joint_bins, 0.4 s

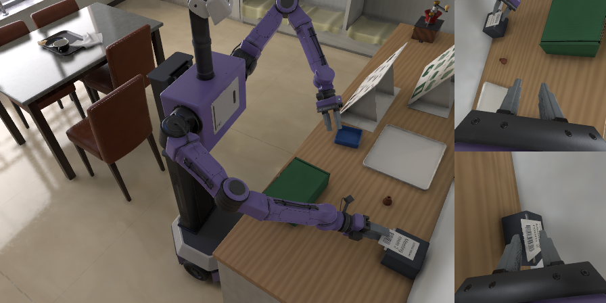R joints 72 21 81 54 -25 17 25, 788 -103 86, 89 33 -31, 34 -4 94, 34. L joints 160 45 -4 126 21 -12 36, 493 242 184, 49 -51 -71, -82 2 -57, 34. Torso joints 742. Base. Camera 711 -906 1174, -39 59 -71, 86 50 -6

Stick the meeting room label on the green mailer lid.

127 127 129 126 126 128 128 1 128 128 128 128 128 128 128 92 128 128 128 128
